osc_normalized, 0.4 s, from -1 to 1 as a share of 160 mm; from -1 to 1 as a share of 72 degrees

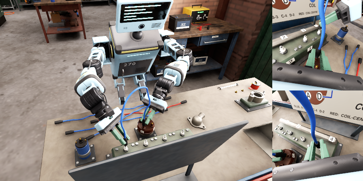R 824 -268 146, 58 45 -68, 61 -79 -1, 15. L 731 -148 121, 54 -69 -48, -79 -61 0, 15. Camera 1239 -351 717, -76 24 -61, 30 96 0

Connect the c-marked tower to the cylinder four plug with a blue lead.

[0.007, -0.011, -0.084, 0.000, 0.000, 0.000, 1.00, -0.004, -0.006, -0.085, 0.000, 0.000, 0.000, 1.00]
